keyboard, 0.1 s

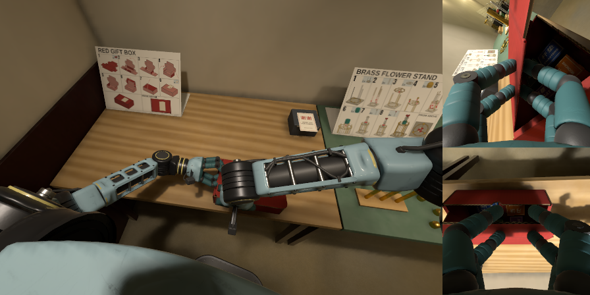R 43 534 194, 4 98 21, -99 0 17, 28, tips 19 -23 131, 19 22 131, -19 22 131, -19 -23 131. L 14 591 309, 98 16 -10, -19 85 -50, 1, tips 18 11 128, 19 -6 127, -19 -7 127, -19 9 127. Base. Head 20 54. Camera 1473, 0 81 58, 100 0 0

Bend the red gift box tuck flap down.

R> f9 i1 l1 L> x1 thumb 0 2 1 index 0 -4 3 middle 0 -3 2 ring 0 2 2
